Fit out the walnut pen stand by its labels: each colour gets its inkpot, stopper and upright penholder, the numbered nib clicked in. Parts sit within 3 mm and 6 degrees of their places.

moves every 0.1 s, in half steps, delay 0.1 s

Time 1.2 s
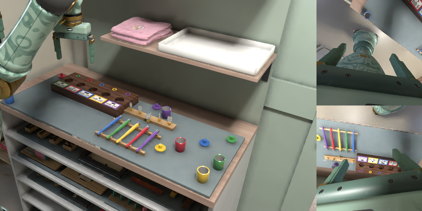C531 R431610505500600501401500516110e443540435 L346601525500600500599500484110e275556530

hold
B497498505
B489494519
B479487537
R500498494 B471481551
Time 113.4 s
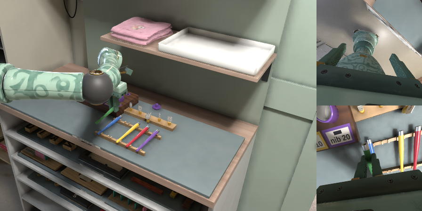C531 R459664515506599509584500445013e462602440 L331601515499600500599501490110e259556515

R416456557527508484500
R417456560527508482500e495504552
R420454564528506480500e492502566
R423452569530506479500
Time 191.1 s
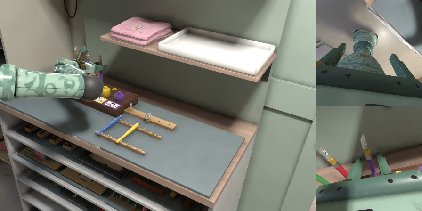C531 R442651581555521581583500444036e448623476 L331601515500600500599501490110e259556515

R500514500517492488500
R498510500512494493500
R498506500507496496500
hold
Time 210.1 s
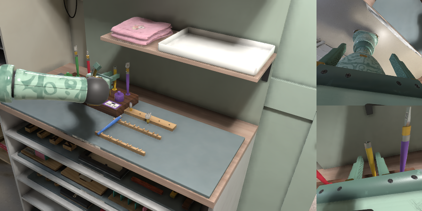C531 R459655570552509585585499448031e455616465 L331601515499600500599501490110e259556515

R500498500e499468520
Re497470522
R500498500500500500500e498466518
Re495466521
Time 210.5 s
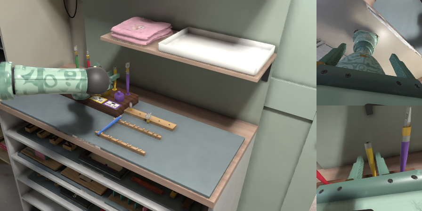C531 R459655570552509585585499448031e455609469 L331601515499600500599501490110e259556515

Re492466525
R500498498e493472519
Re495484513
hold
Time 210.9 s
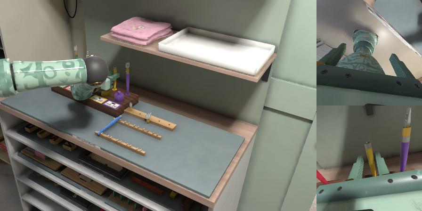C531 R459655570552509585585499448031e453604473 L331601515499600500599501490110e259556515

hold
hold
R490492483e509506482
R482484467e515512465
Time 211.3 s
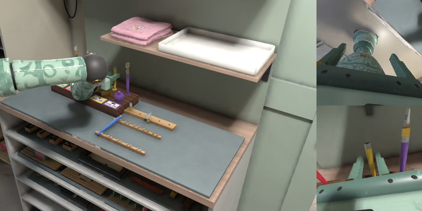C531 R458655569552509585585499448031e454604472 L331601515499600500599501490110e259556515

R489482454495508503500e516510461
R500486452490516506500e513508466
R513494458487524509500
R524498463484528513500
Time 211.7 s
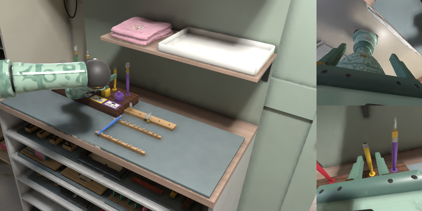C531 R458652559560517578579499439031e457605464 L331601515500600500599501490110e259556515

R530502464484532515500
R531502467483532516500
R531504469483532516500
R530504470485532517500
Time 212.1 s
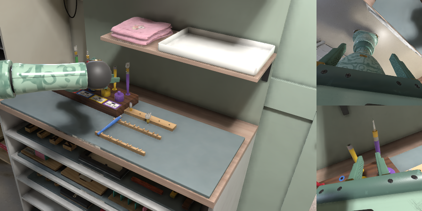C531 R464653552573533560564499423031e457604464 L331601515500600500599501490110e259556515

R530506470487532517500
R530506470489532518500
R531508469489532518500
R531510469491534518500
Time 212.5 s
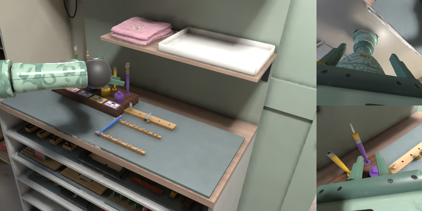C531 R470654546579547539544499410031e457603465 L331601515499600500599501490110e259556515

R529512468491534520500
R528512470493532521500e499488506
R528512470495532519500
R526514469496532517500
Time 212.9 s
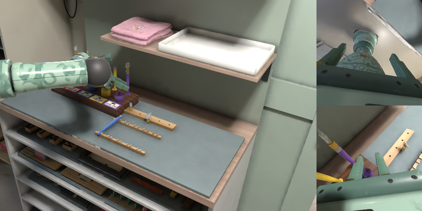C531 R476657539578561517522500402031e457601466 L331601515500600500599501490110e259556515

R523520473496530517500
R518524476498526516500
R513524483499518512500
R509522490500510506500
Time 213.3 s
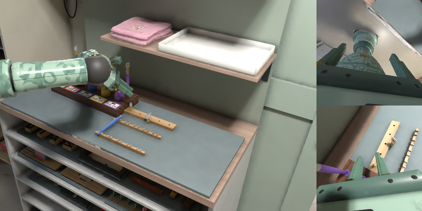C531 R480662534572569502503499400031e456602467 L331601515500600500599501490110e259556515

R503514495
R501506496500502500500
hold
hold
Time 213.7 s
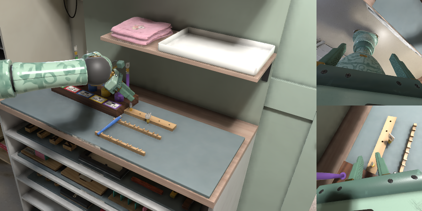C531 R481664534571570500501499400031e456602467 L331601515500600500599501490110e259556515

R498508500500500500492
R496520499
R496530499
R496534499
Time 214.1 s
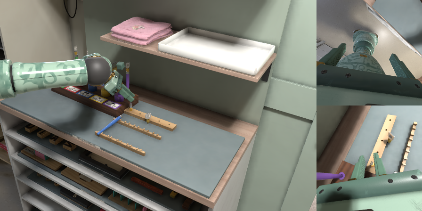C531 R480668533571570500501499400023e456604468 L331601515500600500599501490110e259556515

R498532500
R498526500
R498514500
hold
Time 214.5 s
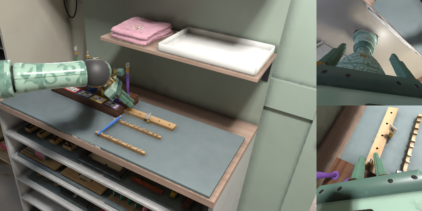C531 R480674534571570500501499400023e455606470 L331601515499600500599501490110e259556515

hold
hold
R500500498500500500478
hold
hold
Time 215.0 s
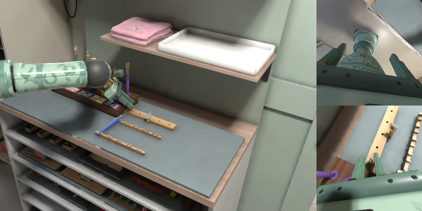C531 R480674534571570500501499400008e455606470 L331601515499600500599501490110e259556515

R500498500
hold
hold
hold
R498484500
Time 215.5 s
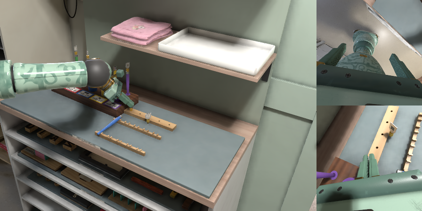C531 R480674534571570500501499400003e455606470 L331601515499600500599501490110e259556515

R498468500
R498458500
R496452501
R478444507500502494500
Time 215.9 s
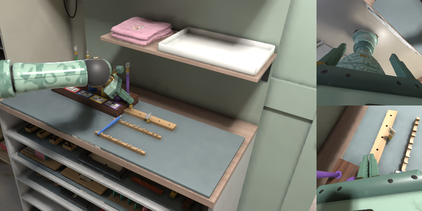C531 R480667534571570500501499400003e456603468 L331601515499600500599501490110e259556515

R459438515500502485500e489476526
R436438525499504479500
R422440532500506477500
R418440539500508477500
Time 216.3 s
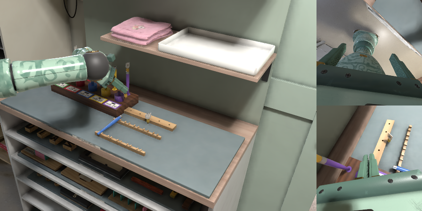C531 R467653539579561498498499400003e451599477 L331601515499600500599501490110e259556515

R422442546501510482500
R432440557500514490500
R442442566500516500500
R458444576501518511500
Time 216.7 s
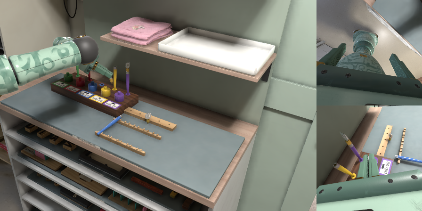C531 R453641550583554490488499401003e438592494 L331601515499600500599501490110e259556515

R473448582503518519500
R483458576504518524500
R488472565505516522500
R491492545504510516500
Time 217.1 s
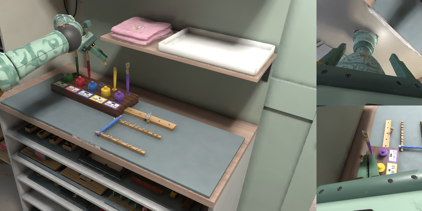C531 R448632567571567480475498403003e421591507 L331601515499600500599501490110e259556515

R496506526504504509500
R501508511
hold
R500500500500500500500
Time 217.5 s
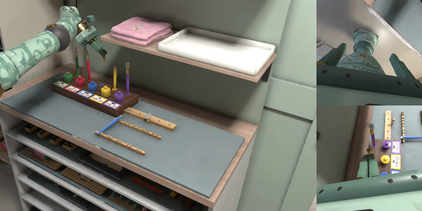C531 R448633570568570480473498404003e415593509 L331601515499600500599501490110e259556515

hold
hold
R516502496
R531502491
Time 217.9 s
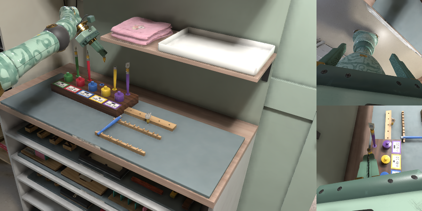C531 R448633570568570480473498404003e416594509 L331601515500600500599501490110e259556515

R538502489
R540500489
R538500489
R535502490
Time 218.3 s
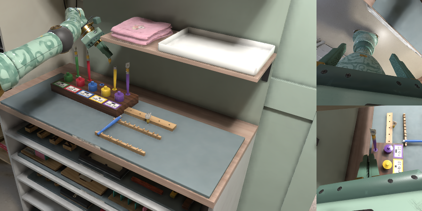C531 R456634568568570479473498404003e420594507 L331601515500600500599501490110e259556515

R520506495
R507508498
R500510500
R498512500
